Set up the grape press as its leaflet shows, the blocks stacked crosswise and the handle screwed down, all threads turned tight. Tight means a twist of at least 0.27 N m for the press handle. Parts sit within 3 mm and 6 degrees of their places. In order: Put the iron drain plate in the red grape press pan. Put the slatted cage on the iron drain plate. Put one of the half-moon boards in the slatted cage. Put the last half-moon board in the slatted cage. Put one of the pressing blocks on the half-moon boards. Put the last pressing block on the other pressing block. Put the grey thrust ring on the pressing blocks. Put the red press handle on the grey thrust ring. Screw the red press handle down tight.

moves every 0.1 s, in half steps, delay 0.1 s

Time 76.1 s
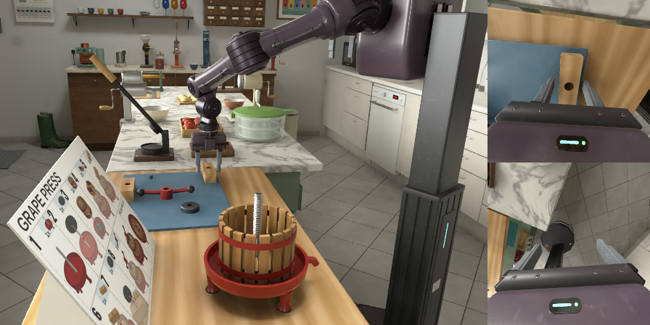C518 R596530680500600500576500565110e670445675 L473619587500600500598500520056e503518527

hold
hold
hold
L502498500
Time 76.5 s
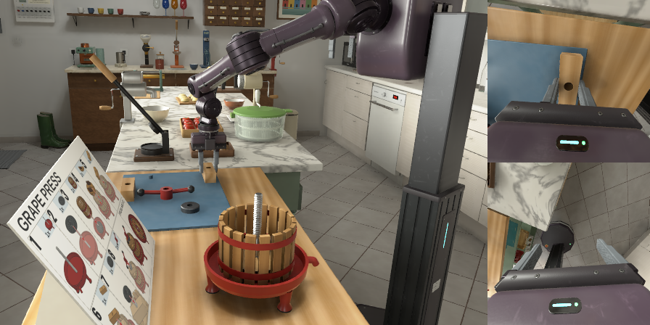C518 R596530680500600500576500565110e670445675 L473619587500600500598500520036e503518527

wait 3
L502468500
L504438496
L508422475500506500500
L515418447500512498500
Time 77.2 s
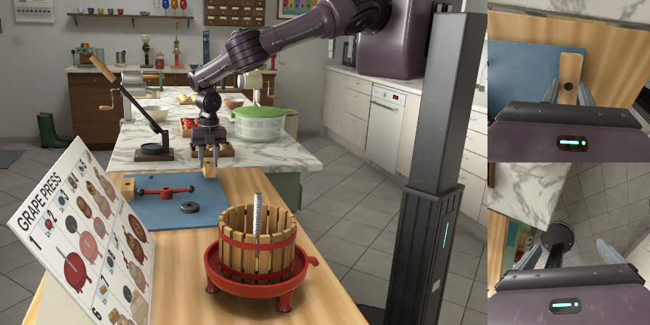C518 R595530680500600500576500565110e670445675 L473611586500600500598500519036e502513522

L520424418500520498500
L524438398500528500500
L529450386500534500500
L529456384500538498500
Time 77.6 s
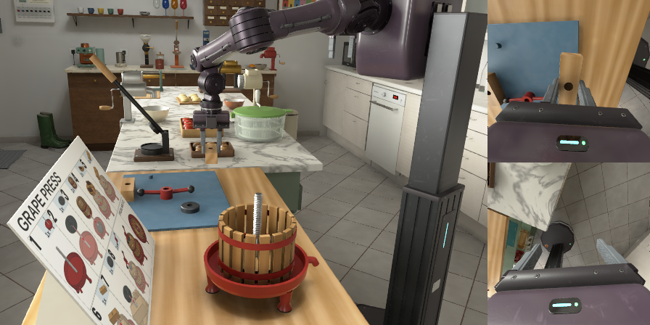C518 R596530680500600500576500565110e670445675 L477596567500600500600500502036e508497502

L529462382500540498500
L529466382500542500500
L531466382500546500500e563412450
L531466380500548500500e570418456
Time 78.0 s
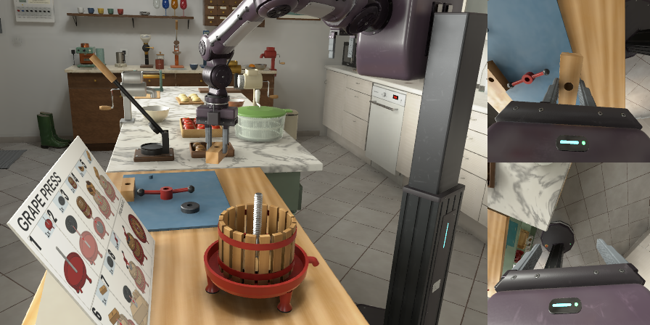C518 R596530680500600500576500565110e670445675 L483588541500600500596500470036e521475488

L530466380500548500500
L530466378500548500500
L529466382500548500500
L529466382500548500500
